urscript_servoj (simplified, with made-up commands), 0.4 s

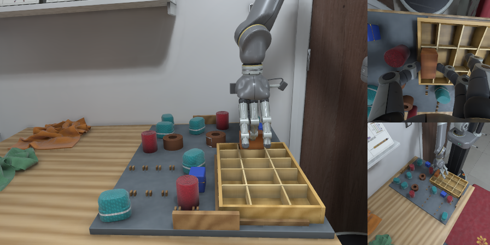R joints 14 36 28 122 -38 34 -71, 500 91 112, -1 3 -100, -13 99 3, 34, tips 0 -30 175, 30 95 176, 0 27 177, -30 101 174. Torso joints 810. Camera 504 932 423, 23 -92 -31, -97 -22 -6
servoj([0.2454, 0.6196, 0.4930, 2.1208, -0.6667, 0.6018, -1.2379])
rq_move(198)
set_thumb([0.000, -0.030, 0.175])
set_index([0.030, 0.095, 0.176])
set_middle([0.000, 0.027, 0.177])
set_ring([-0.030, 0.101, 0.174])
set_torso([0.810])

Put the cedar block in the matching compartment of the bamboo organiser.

servoj([0.2155, 0.6854, 0.4553, 2.1130, -0.7180, 0.5379, -1.1642])
rq_move(223)
set_thumb([0.000, -0.024, 0.174])
set_middle([0.000, 0.017, 0.175])
set_ring([-0.030, 0.105, 0.172])
